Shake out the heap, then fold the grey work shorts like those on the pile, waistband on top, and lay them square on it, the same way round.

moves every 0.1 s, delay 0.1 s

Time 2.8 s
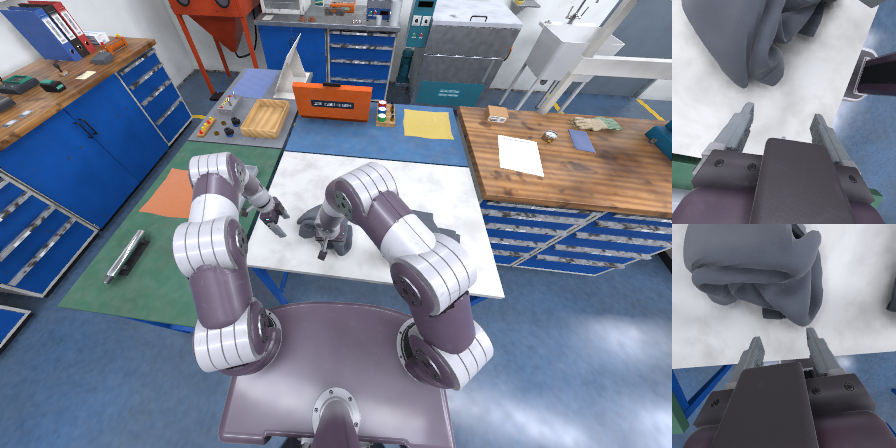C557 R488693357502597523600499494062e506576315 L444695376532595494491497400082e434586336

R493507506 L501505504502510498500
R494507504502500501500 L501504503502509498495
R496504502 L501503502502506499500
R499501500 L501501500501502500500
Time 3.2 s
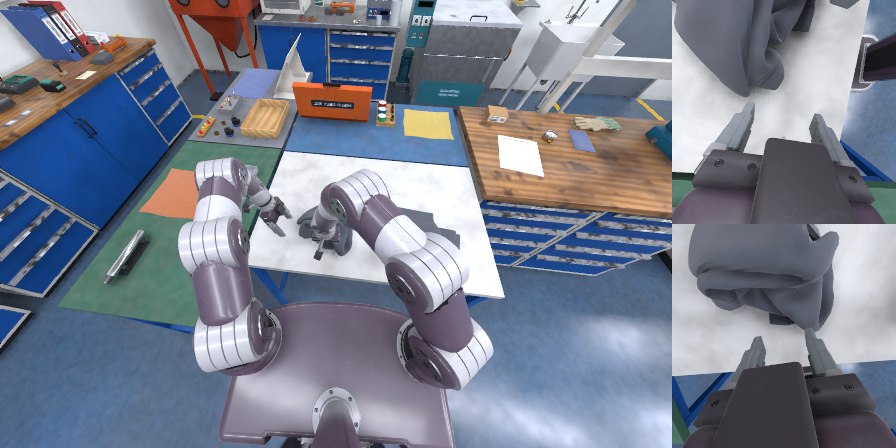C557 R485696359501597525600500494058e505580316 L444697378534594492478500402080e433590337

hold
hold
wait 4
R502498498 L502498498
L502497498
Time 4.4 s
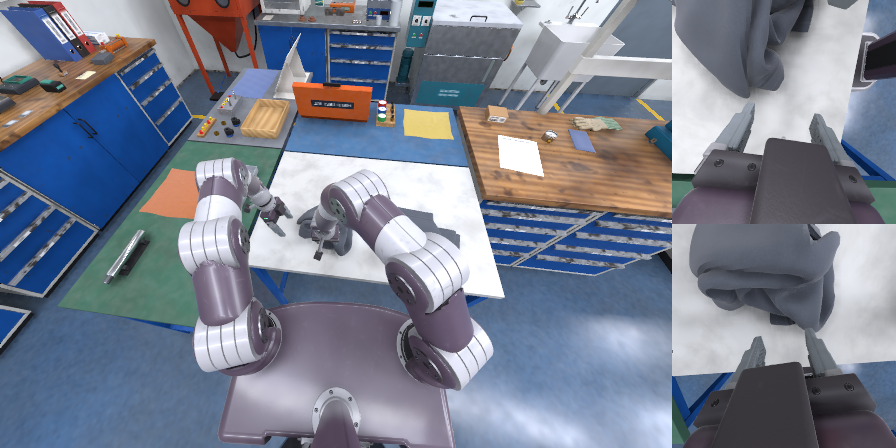C557 R485696359501597525600500494058e505580316 L444697378533594493478500403080e434589337

R500507499499500500500 L507505501500502501493
R500510500498500500500 L508506502500503501500
R500511501497500500503 L509508502501504501491
R499512501497500500500 L510509502501504501500
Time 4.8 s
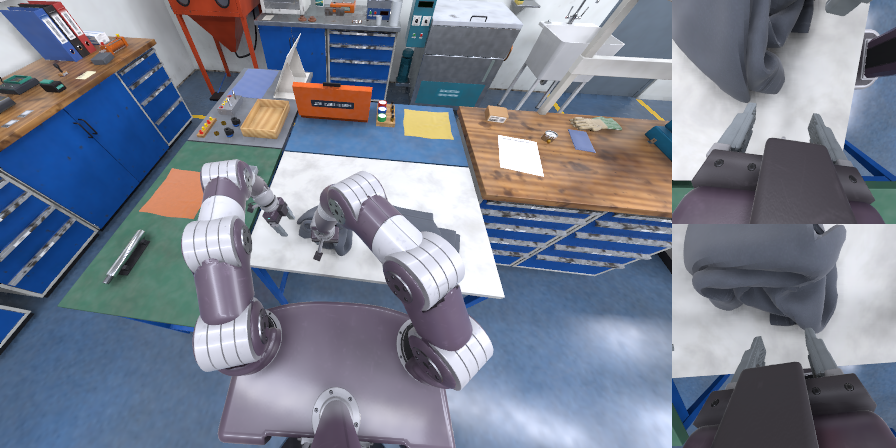C557 R485699359501597524600500494058e504582318 L447699378532594491475500403076e435592339

R499513501497500501494 L511509503501504501497
R499514501497499501500 L511510502500505501500
R499514501497499500500 L512510503500505501500
R500513501498500500500 L511509503501504501500
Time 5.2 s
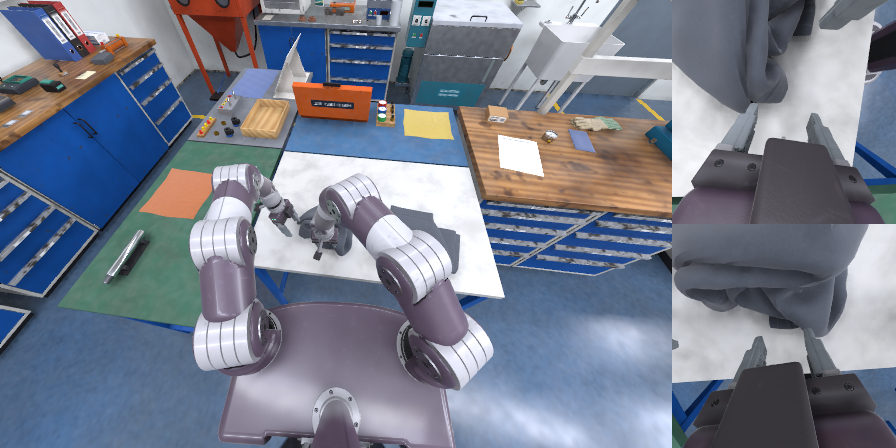C557 R484706360501598519600500495055e503588321 L451704380530595489468500405071e439596340

R500511500498501501500 L510508502501504500497
R499510500498500501500 L509507501501503500500
R499508500498500500500 L507506501501502501500
R501504499499500500500
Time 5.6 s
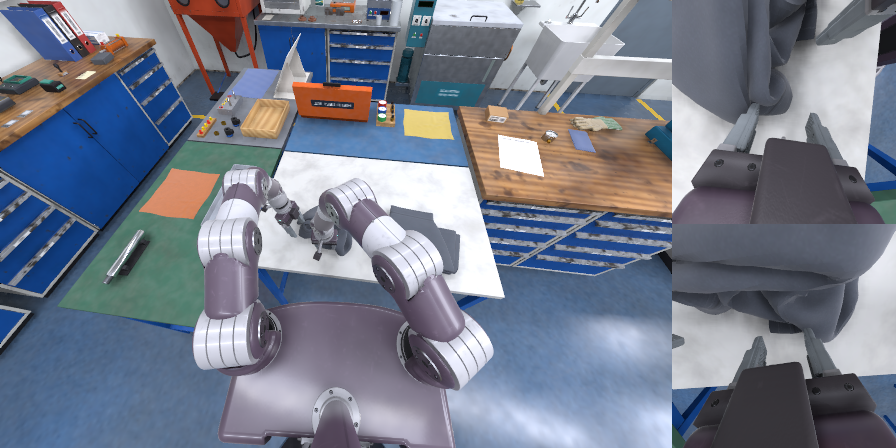C557 R484711361501599515600500495055e502593324 L455708381529595488462500407068e442601342

L502500499500501500500
hold
R500499499
hold
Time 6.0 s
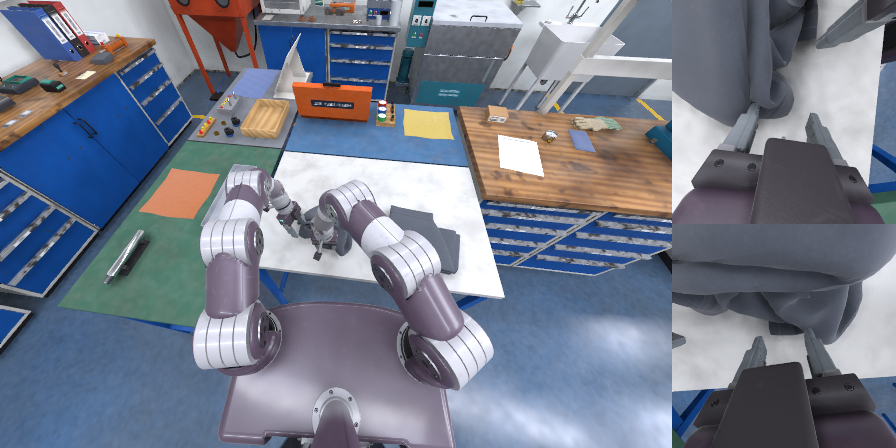C557 R484712361501599514600500495055e502594324 L456709381529595488461500408068e442602342

hold
hold
R501500502 L502501500
R501501504 L503504500
R500502505 L503506500
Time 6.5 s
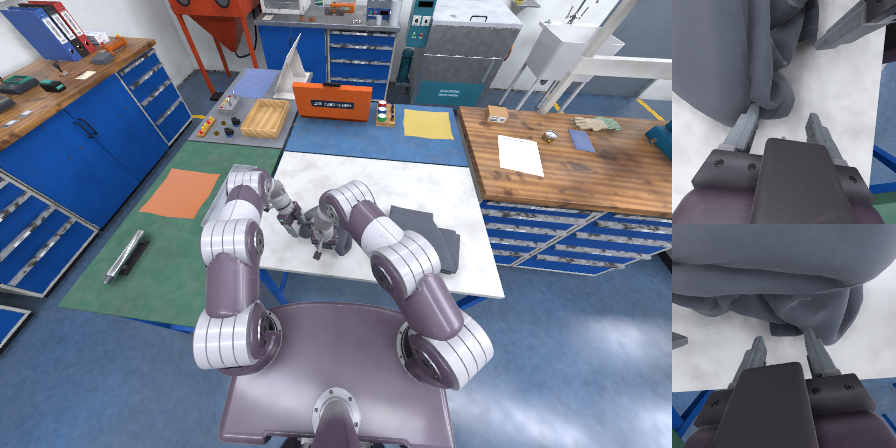C557 R484713362501599514600500495055e502595324 L456710382529595488461500408068e443603342

R500503505 L503507500
R501504504 L504508500
R501505502 L504508500
R500506501 L504508499
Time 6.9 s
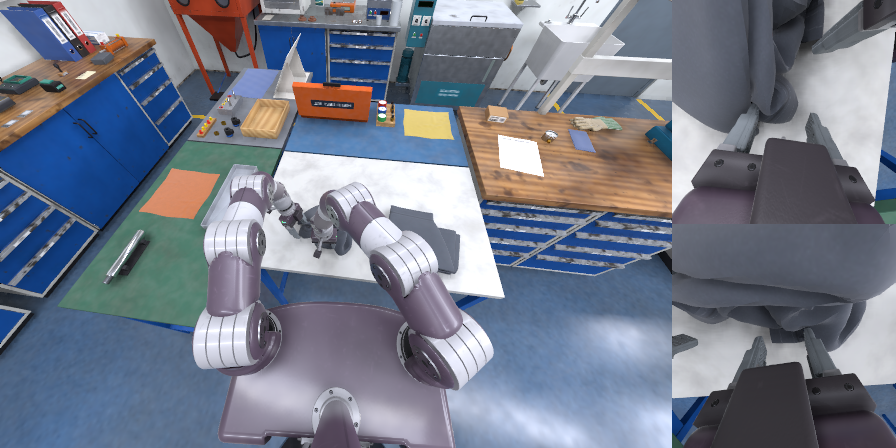C557 R483715364501599514600500495055e502598325 L458714382529595488461500408068e444607343

R501507500 L504508500
R501508500 L503507500
R501508500 L503505500
R500506499 L502503500
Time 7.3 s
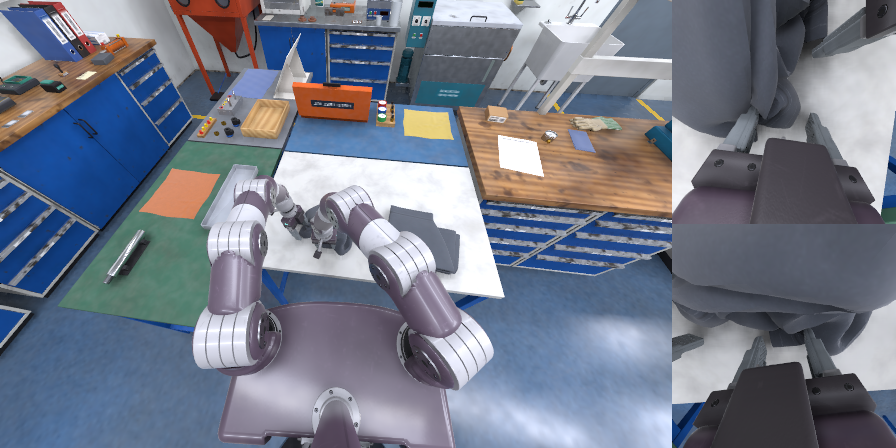C557 R483717365502599514600499495055e502600326 L459717382529595488461500408068e444610343

hold
hold
hold
R501504499500500501494 L501501499499500500493
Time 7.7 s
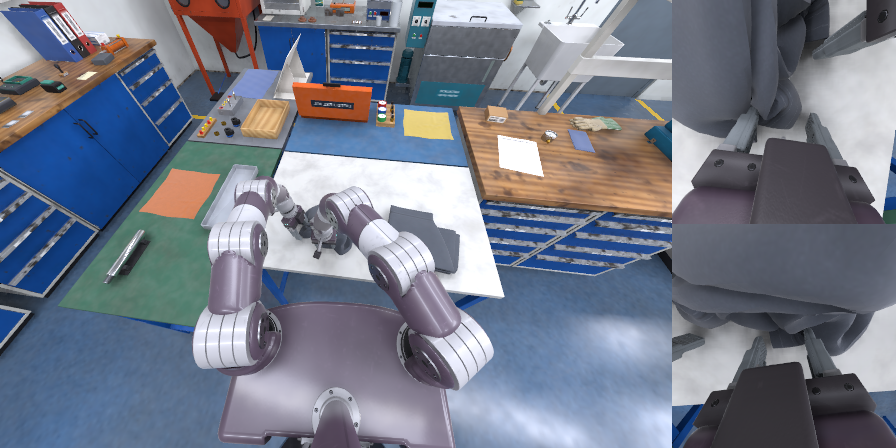C557 R483718365502599514600499495055e502601327 L459717383529595489461501408068e444611343

hold
R500503498
hold
R500503498499500502494 L501501498500500501493
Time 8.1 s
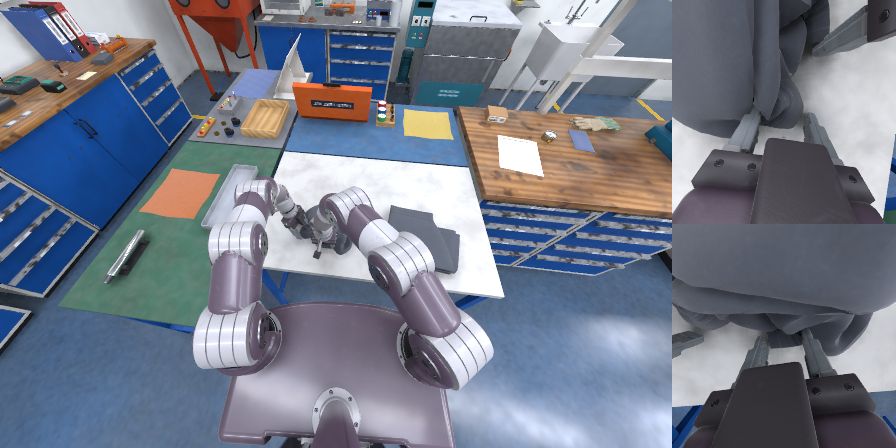C557 R483718365502599515600498495050e502601326 L459717383529595488461501408061e444611343

hold
L501501498499500500500
hold
R500503498500500501493 L500501498499500500493
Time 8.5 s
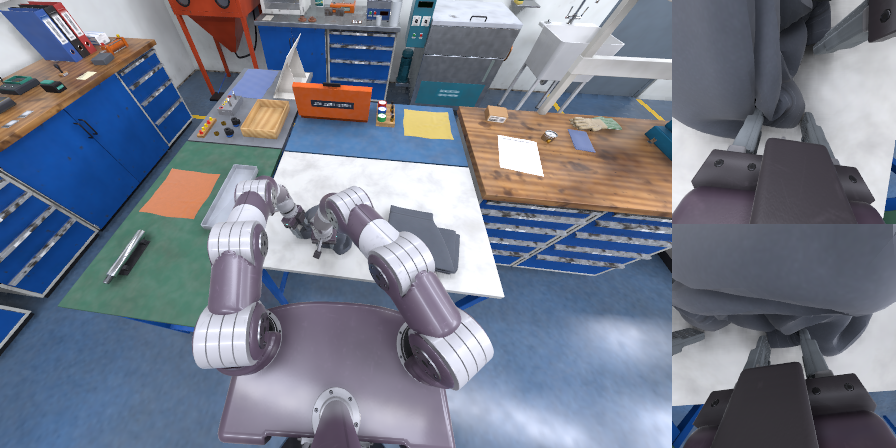C557 R483717365502599514600499494044e502601326 L459717383529595489461501408054e444610343

hold
hold
hold
R501503498500499501495 L501500498499500500492
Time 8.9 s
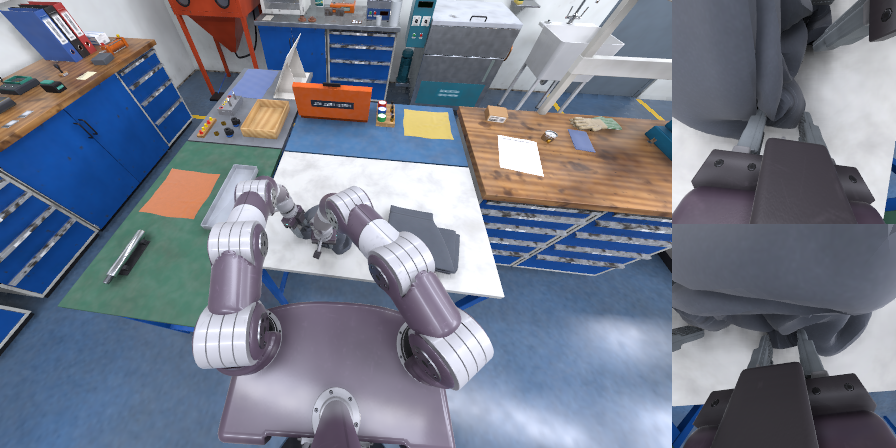C557 R483717365502599514600499494037e502601326 L459717383529595489461501408047e444611343

hold
hold
R500503498
R500503498499500501494 L500501498499500501494
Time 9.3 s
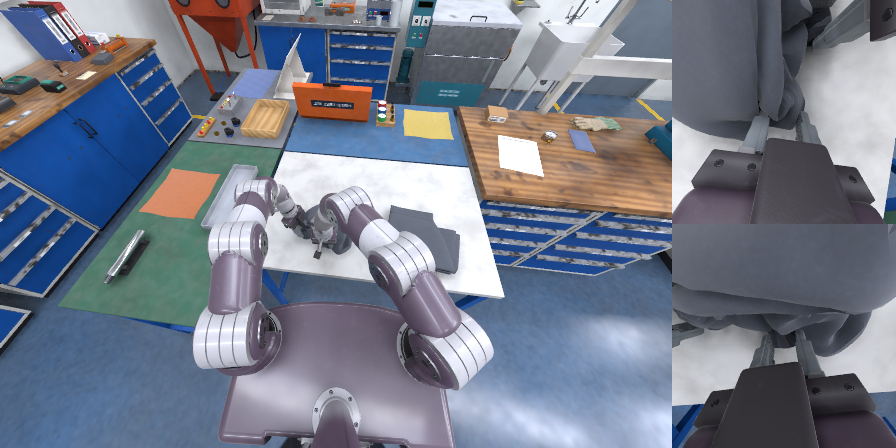C557 R483717365502599515600499495033e502601326 L459717383529595489461501408039e444611343

hold
L501500498
hold
R501503498500500501494 L500500498500500500492
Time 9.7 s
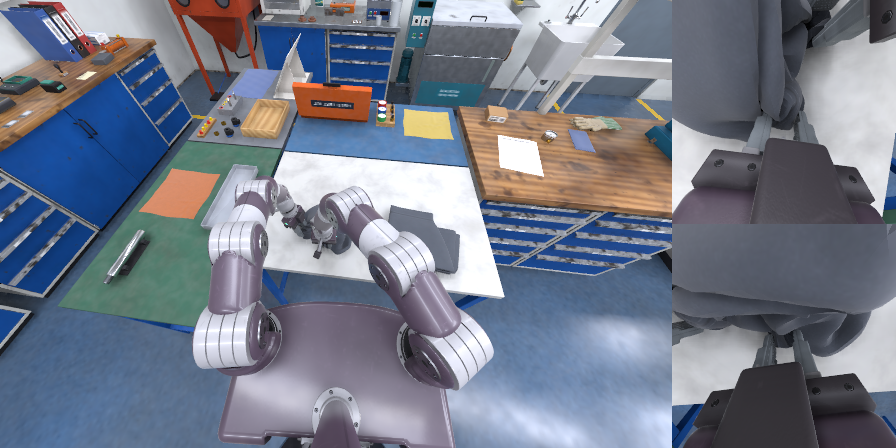C557 R483717365502599514600499495027e502601326 L459717383528595488461500408034e444611343

hold
hold
hold
R500503498499500501494 L501500498499500500494
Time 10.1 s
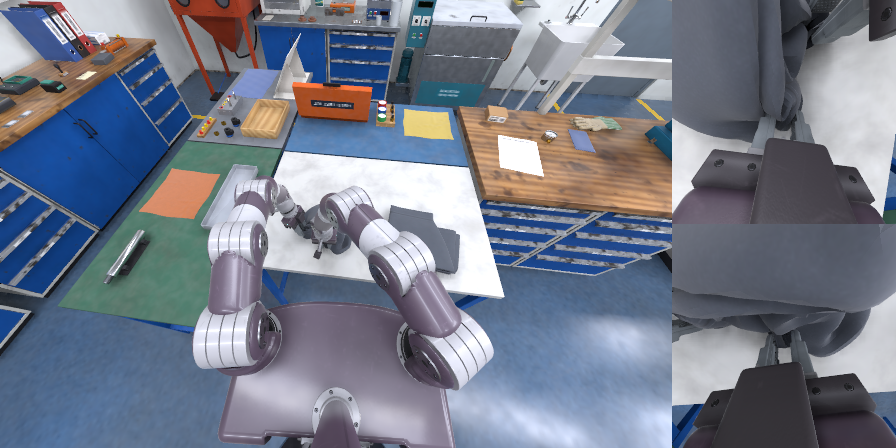C557 R483717365501599514600499495021e502601326 L459717383528595489461501408026e444610343

hold
hold
hold
R501503498500500501494 L500501499500500500492
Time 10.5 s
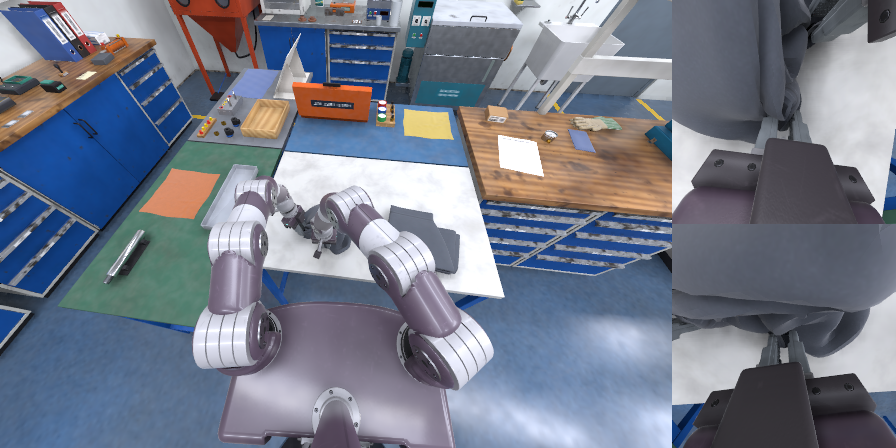C557 R483717365501599514600500495016e502601326 L459717383529595488461500408020e444611343

hold
R501503498
hold
R501503498500500500497 L501500499500500500495
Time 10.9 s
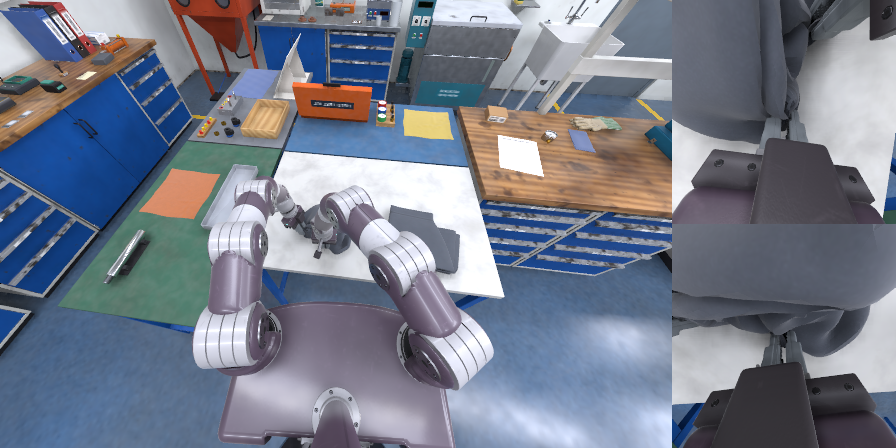C557 R483717365501599514600500495011e502601326 L459717383529595488461501408013e444611343

hold
L500501498
hold
L501501498499500501495
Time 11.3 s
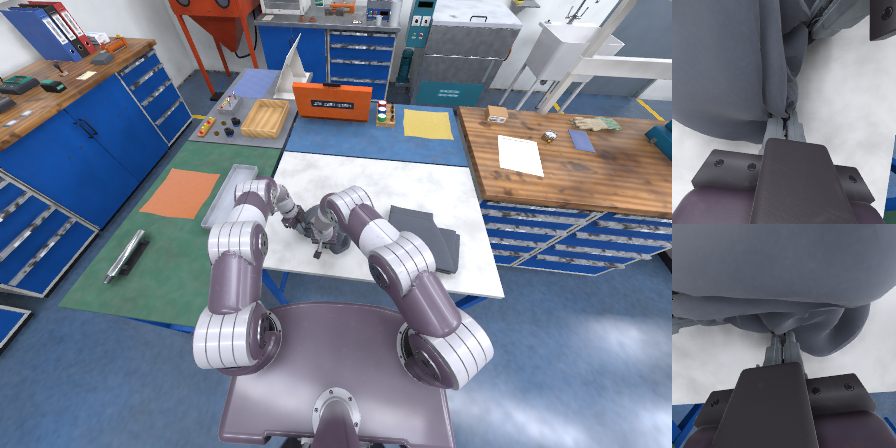C557 R483717365501599515600500495007e502600326 L459717383529595489461501408009e444610343

L501501498499500501495
hold
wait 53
R502498496499497500500 L499497497500499501500
R504494494499493499500 L496493495
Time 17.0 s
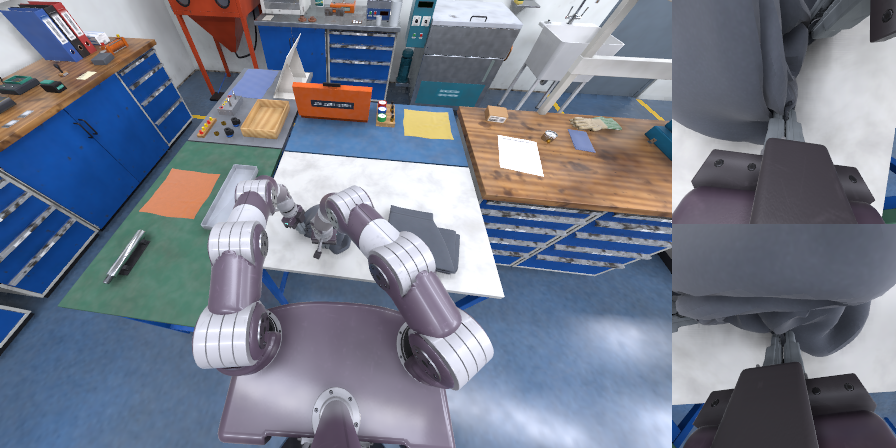C557 R483717365501599515600500495007e502600326 L459717383528595488461500408006e444609343

R505491494500492499500 L495490494501498502500
R505487493500491499495 L495487494501498503500
R506485493500489499500 L495484494500498503500
R507484493500489498500 L494484493500498503500
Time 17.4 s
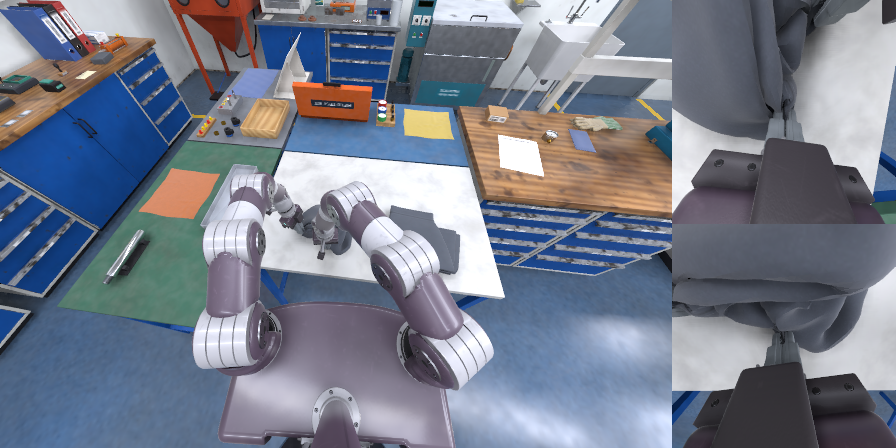C557 R485713362501599514600498509003e503594325 L457712381526596490463500407006e444602341

R507483494499488498500 L494483494501498503500
R508482495499487498500 L494482494501497503500
R509481496500487498500 L494481494501497503500
R509480496500486498500 L494480494501497503500
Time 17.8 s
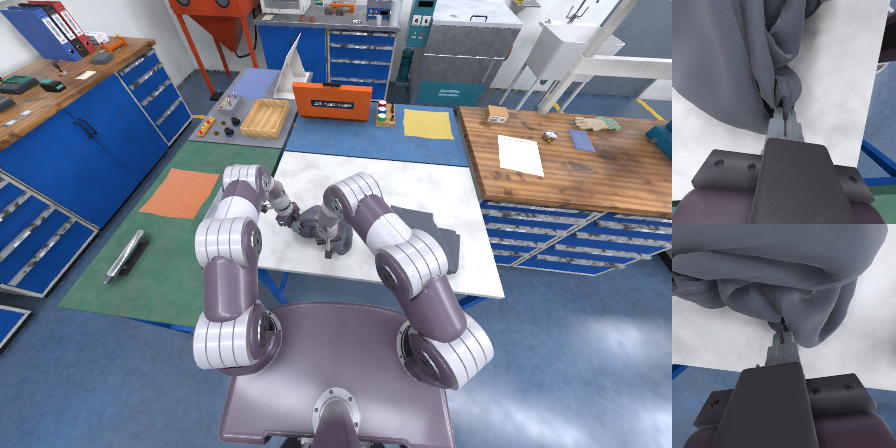C557 R488706360501599514597496525003e505588324 L454706379522597492467500406006e443595340

R510480497500485497500 L495479494502497503500
R511479499501484496500 L495479495503496503500
R512478500502484496500 L495478496504496502500
R512478499502484496500 L495478495504496502500
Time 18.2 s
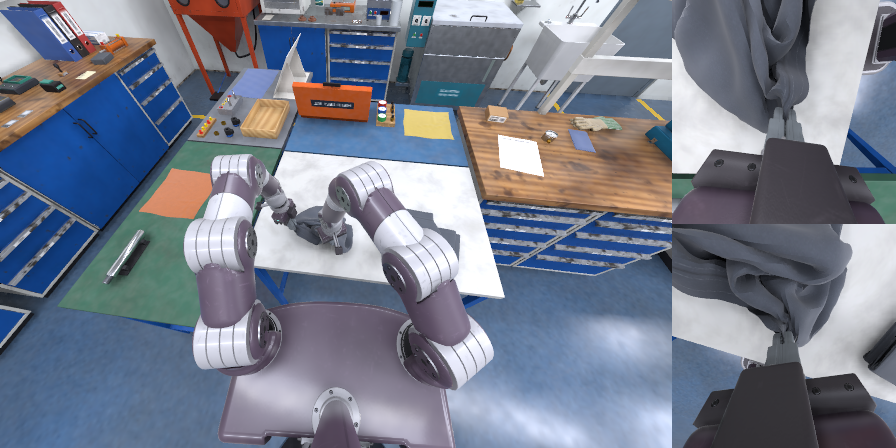C557 R492697359501599515588492546003e508579322 L451697377518598497472503404006e443585336

R513478499501483496500 L495477495504495503500
R513477500501483496500 L495477496504495503500
R514477501501483496500 L495477496504496502500
R514478501501483496500 L495477496504496502500
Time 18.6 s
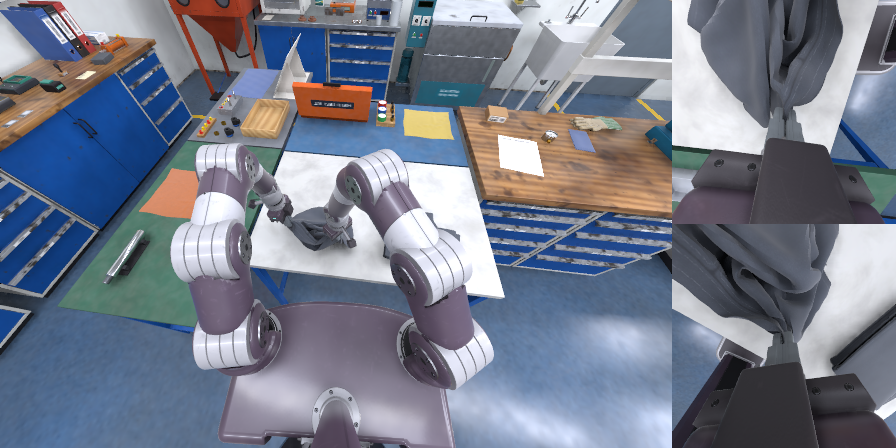C557 R498686360502598518570486569003e513568318 L448686375514599506479509403006e443572329

R514478501502484496500 L496477497504496503500
R515478502502484496500 L496478496504496503500
R515478503501484496500 L496478496504495502500
R514478503501485496500 L497478497504495502500
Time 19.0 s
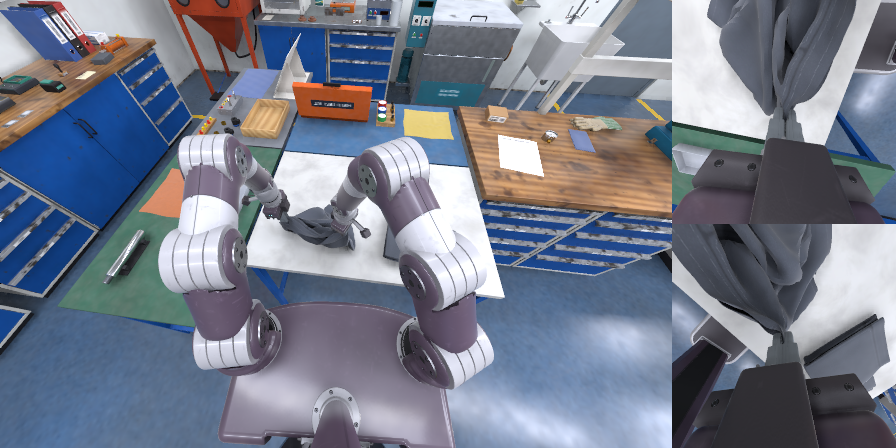C557 R504677361503598521549480585003e518560315 L446677374510599513484515402006e443563323

R514479503501486497500 L497479497504496502500
R514481504501486497500 L497480497504497502500
R514481505502486497500 L497481498504497502500
R513482504502487497500 L498482498503496502500
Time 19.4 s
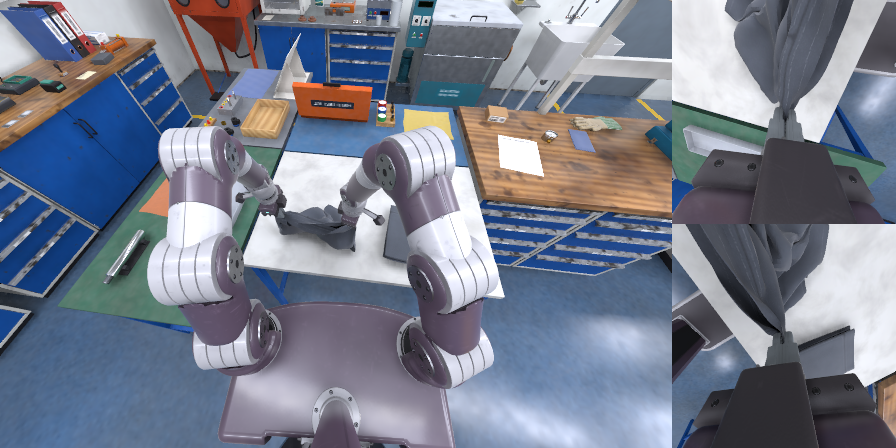C557 R509669363502597523531478592003e522555313 L444669373507598519489520403006e444558318

R513483504501488497500 L498483498503497502500
R513484504500490497500 L498484498503497502500
R512486504500491497500 L497485499503497502500
R512489502500492496500 L496487500502498502500
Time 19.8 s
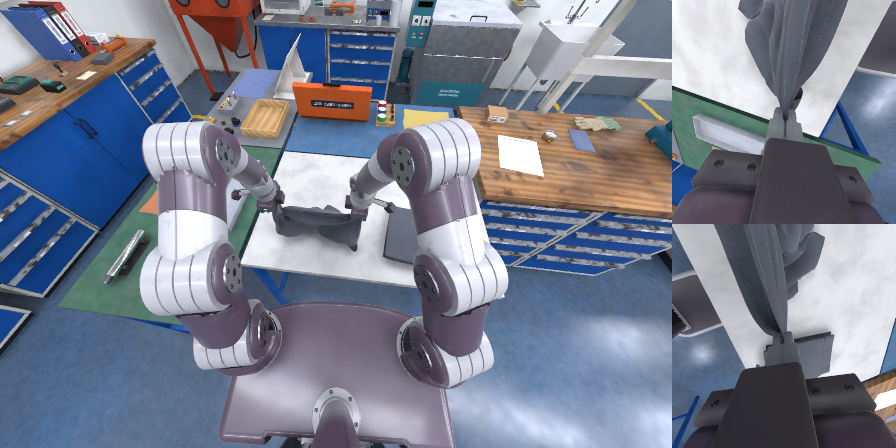C557 R513661366500597525513475596003e527551310 L444662373504597524493524403006e445553313

R510494500500496497500 L496492500
L495497500501499503500
R507500498
hold
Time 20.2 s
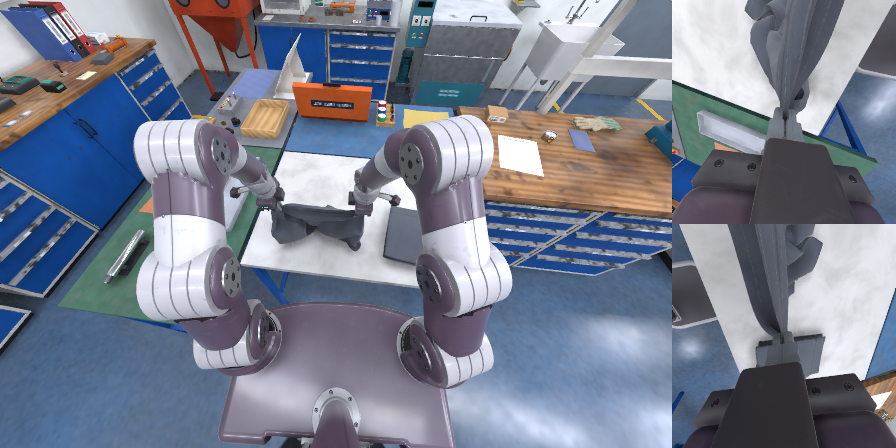C557 R515658367499596526505474596003e529549309 L444658373503597525495525403006e445551311

hold
hold
hold
hold
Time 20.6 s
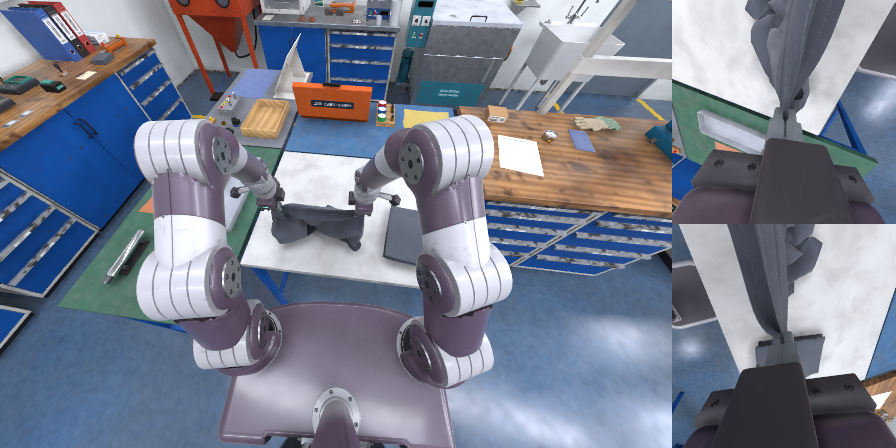C557 R515658367499596526505474596003e529549309 L444658373503597525495526403006e445551311

hold
hold
hold
hold
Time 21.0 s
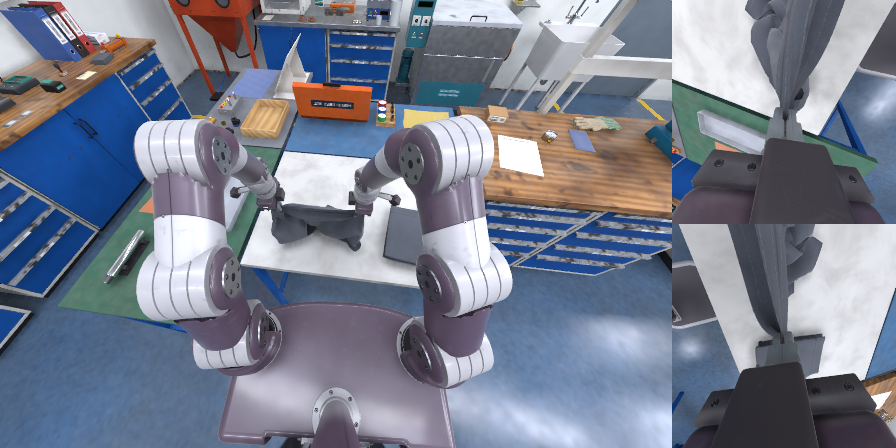C557 R515658367499596526505474596003e529549309 L444658373503597525495526403006e445551311

R503496499501501497500 L497495501502499502500
R500492501502501497500 L500491502503499502500
R499489503502501498500 L502488503503500502500
R498487505503501499500 L504485504503500501500
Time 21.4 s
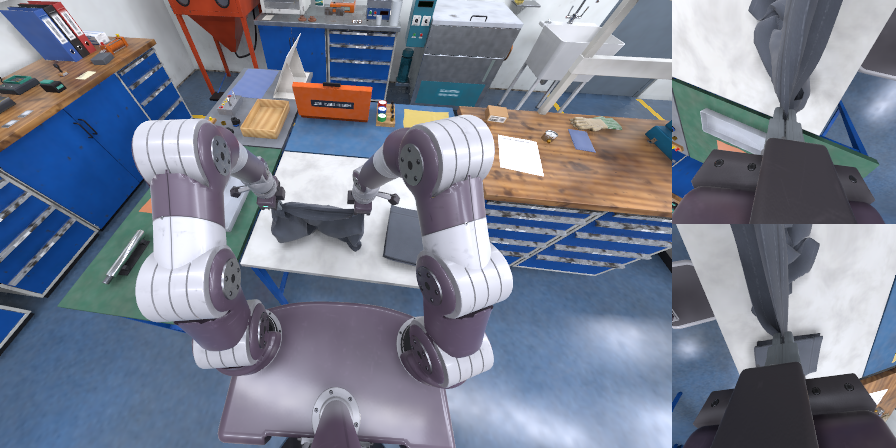C557 R514657368501596528505472596003e528549307 L445657373502596527495527404006e446550310

R498484506504500499500 L504483505504500500500
R499481508505500499500 L502481506506500500500
R499478509507500499500 L501478507507500500500
R500476509508500500500 L501476508507500500500
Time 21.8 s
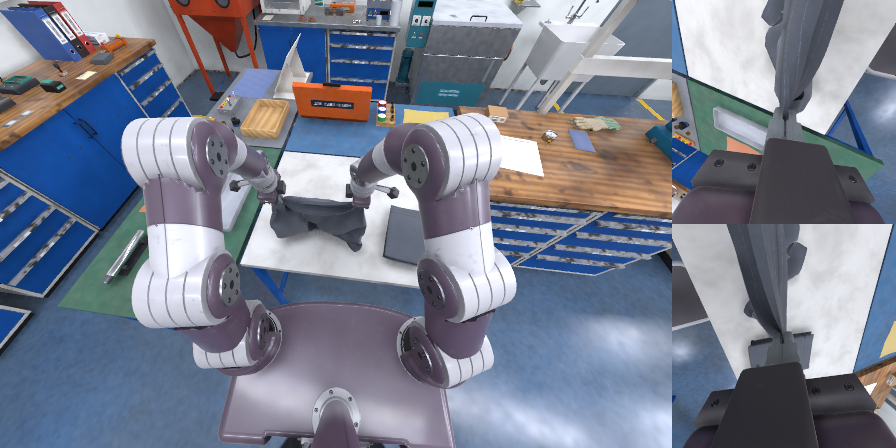C557 R513649371502594534505466594003e528546303 L446649376502594534495535406006e447546304

R501473511508500500500 L501474509508500500500
R501472512508500499500 L501472510508500500500
R501471513508500499500 L501471511508500499500
R501469513509500499500 L501469512509500499500
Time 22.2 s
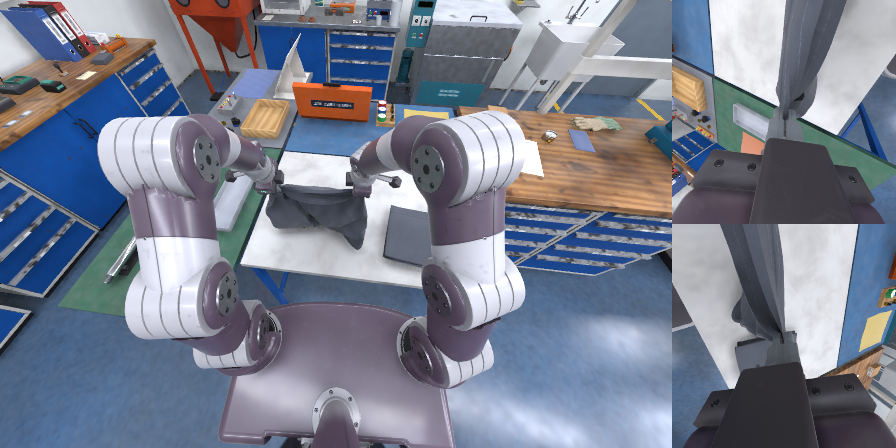C557 R513639376502590544504456590003e529543300 L446639380502590543495544410006e447543300

R501467514509500500500 L501467513509500500500
R501465515509500500500 L501465514509500500500
R502464516509501499500 L501464514509500500500
R502464516509501499500 L501463515509500499500
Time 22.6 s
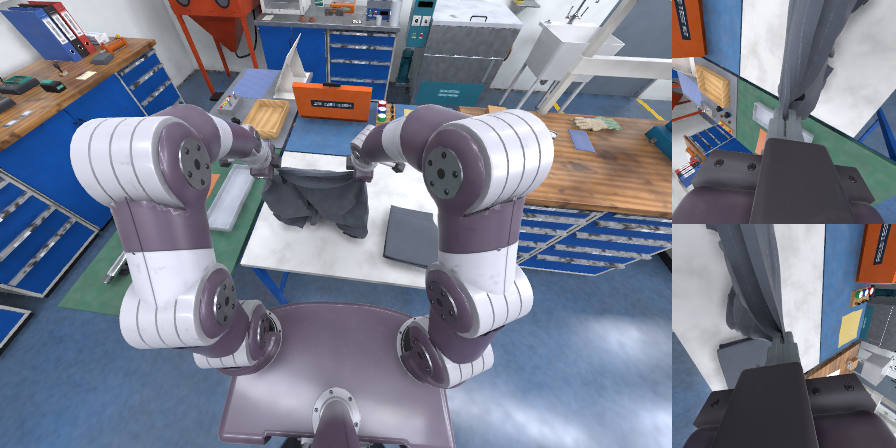C557 R513623384503583556504444583003e531539294 L447623387503583556495556417006e447540294

R501462516509500499500 L501462516509500499500
R501460517509500499500 L501461516509500500500
R501461517509500500500 L501461516509500500500
R502461516509500500500 L501461517509500499500
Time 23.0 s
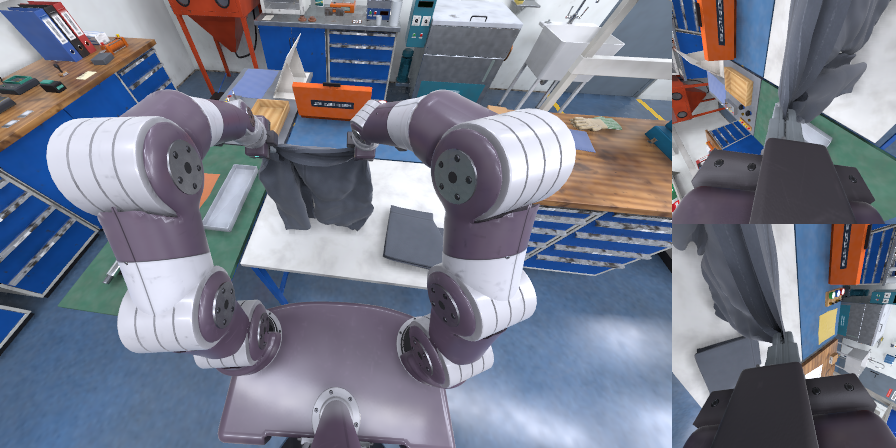C557 R513607392504575566504434575003e532538292 L447607395503575566496566425006e447538291

R502460516509500499500 L501460517509500499500
R502461516508500499500 L501461516508500500500
R502463516508500500500 L500463515508500500500
R502464515508500500500 L500464515508499500500
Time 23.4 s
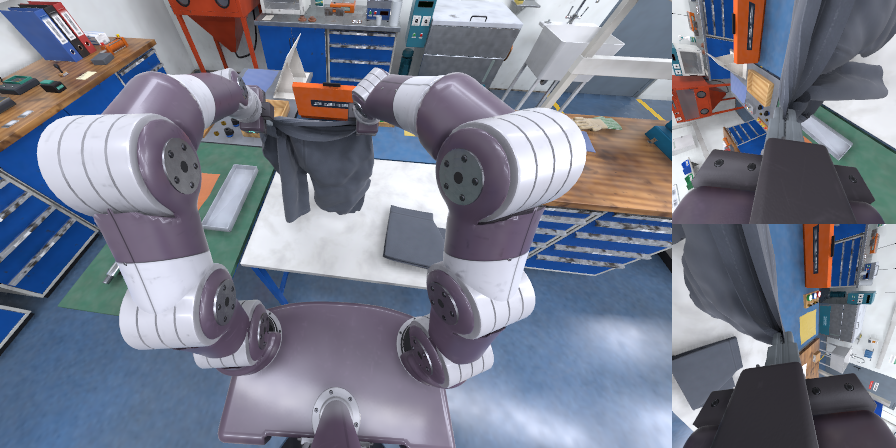C557 R514592399504568573503427568003e533537291 L447592402504568573496573432006e447537291

R502466514507500499500 L501466515507499500500
R502467513506500499500 L501467514506500500500
R502471512505500500500 L500470512506500500500
R501475510505500500500 L500475509505500500500
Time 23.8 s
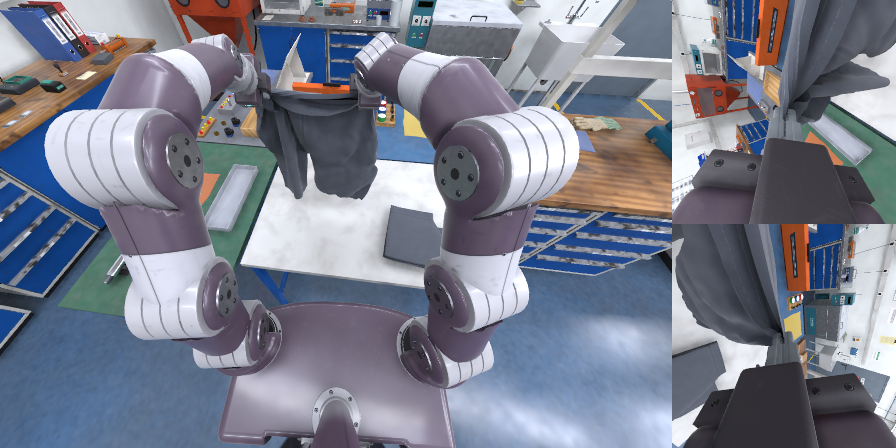C557 R514577405504561579503421561003e533538293 L448577409504561579497579439006e447537293

R501484505 L500484505
L500494500502500500500
hold
hold
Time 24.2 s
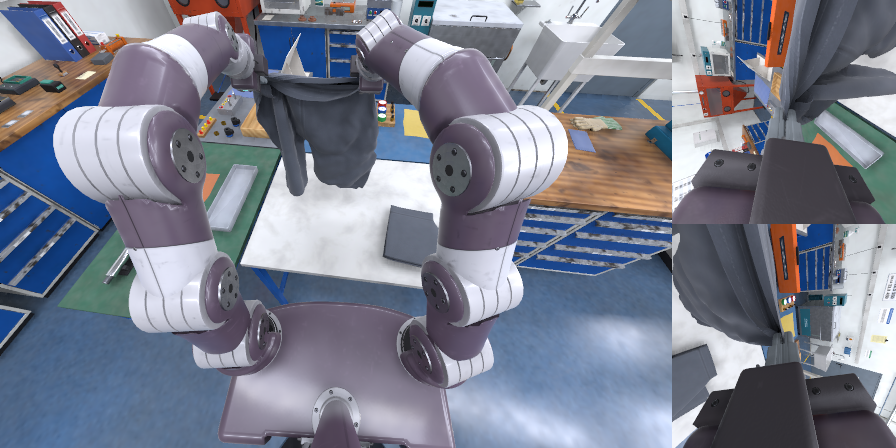C557 R514571409504558582503418558003e532539295 L447571412504557582497582443006e447538294

hold
hold
hold
hold
